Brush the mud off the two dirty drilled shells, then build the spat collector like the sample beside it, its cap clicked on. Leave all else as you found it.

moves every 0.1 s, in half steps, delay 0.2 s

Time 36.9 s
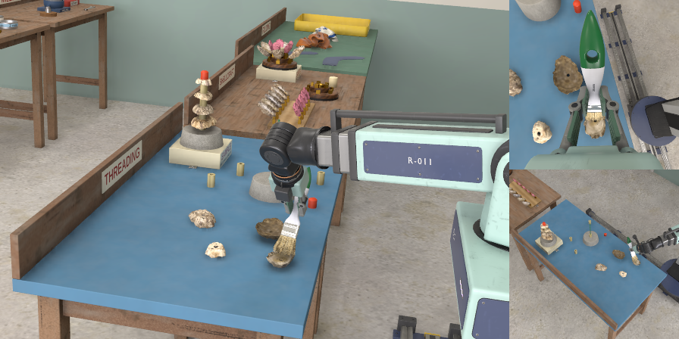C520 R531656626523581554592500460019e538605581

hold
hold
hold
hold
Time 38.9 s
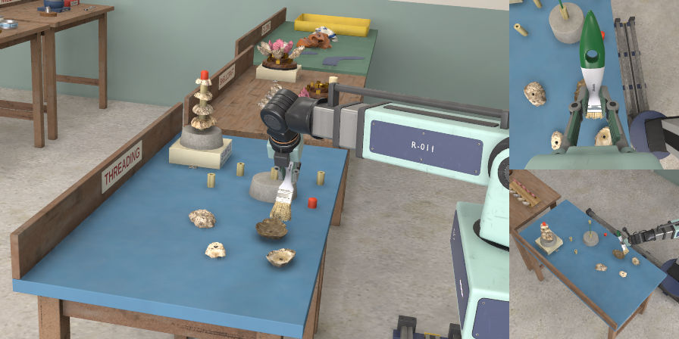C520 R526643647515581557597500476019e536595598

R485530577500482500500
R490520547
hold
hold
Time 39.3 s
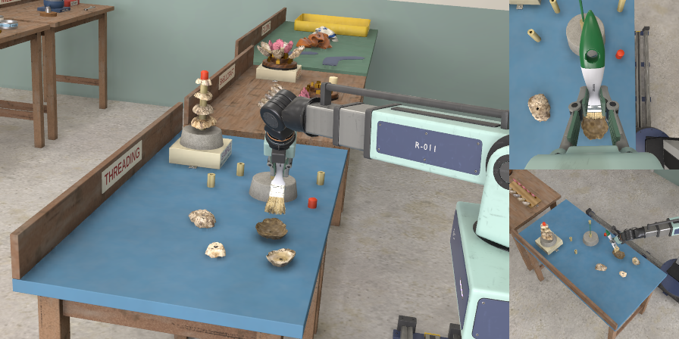C520 R522648666507581558599500489019e535600614

hold
hold
R499514498
R497526497
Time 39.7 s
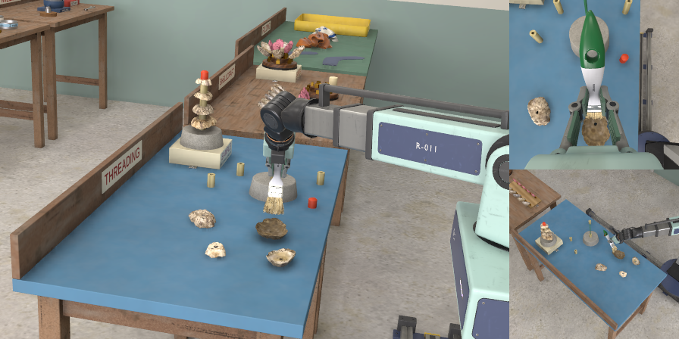C520 R522649668505581559600500491019e535601616

R495536496
R494536492
R494530473
R494518450
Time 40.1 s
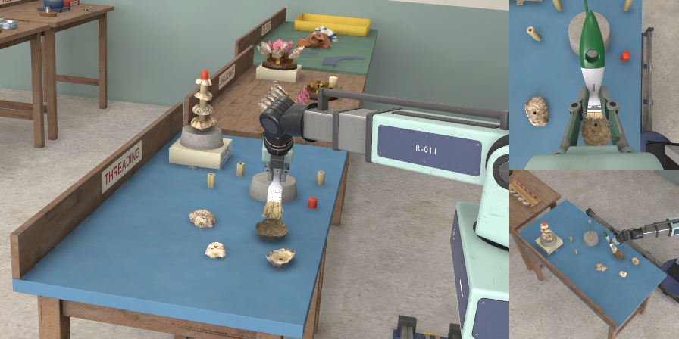C520 R521653668505581559600500491019e534604616

R495506436
R495500436
R499502477
R502506521
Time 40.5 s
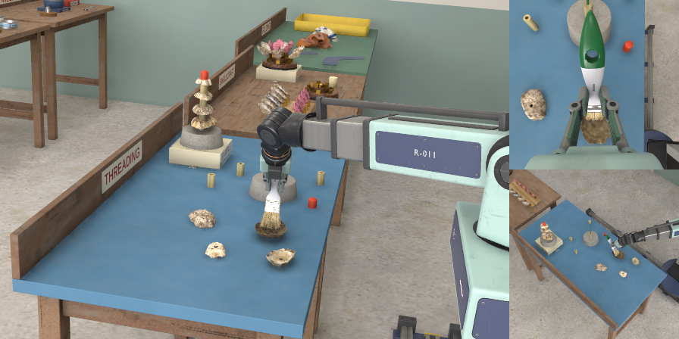C520 R520657661505581559600500491019e534607609

R505502558
R504496564
R501494525
R498500479
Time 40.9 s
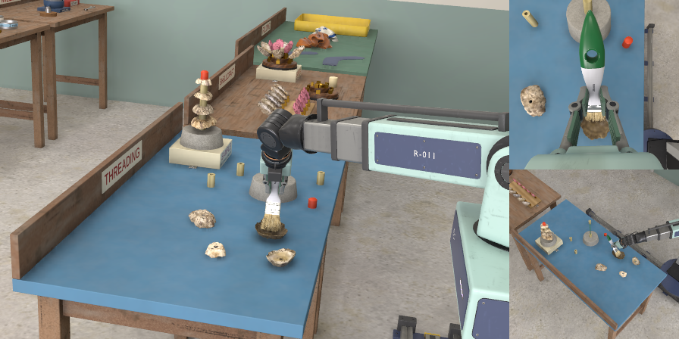C520 R520657661505581558600500491019e534607610

R495502442502500501500
R496500436
R499502475
R502506521
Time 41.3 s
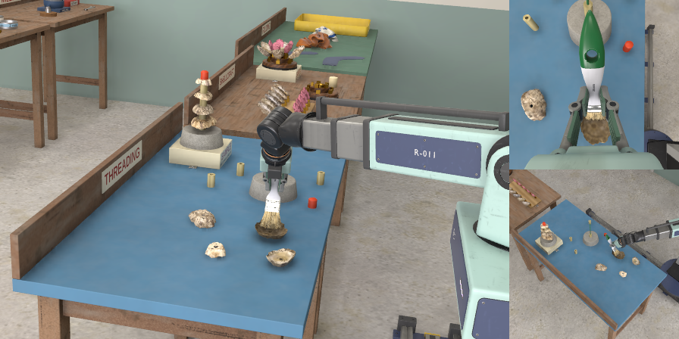C520 R520657659505581559600500491019e534607607

R503502557
R505494564
R503494526
R498500479
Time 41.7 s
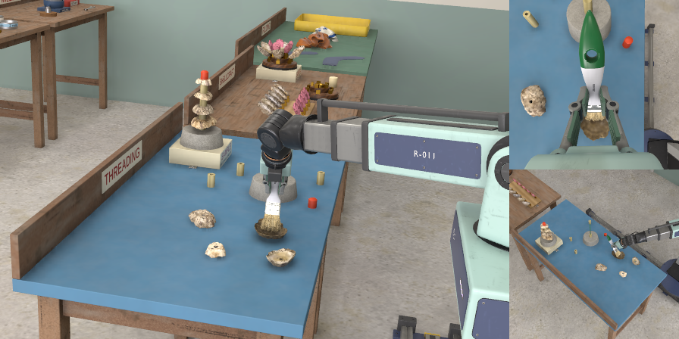C520 R520658661505581559600500491019e534608610

R495502442
R495500436
R499502475
R502506521
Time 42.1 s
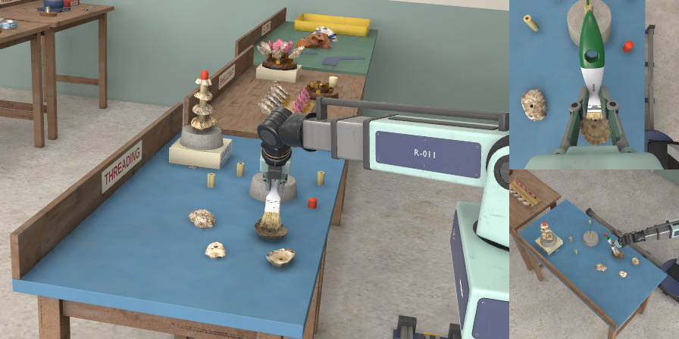C520 R520657661505581559600500491019e534607609

R505502560
R505494564
R501494525
R499500477
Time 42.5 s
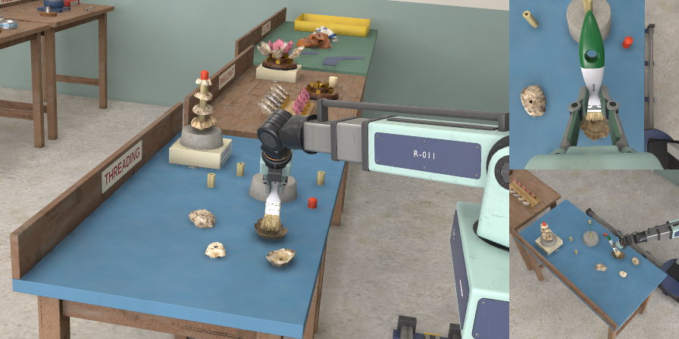C520 R520658661505581559600500491019e534607610

R495502442
R496500436
R499502475
R502506521
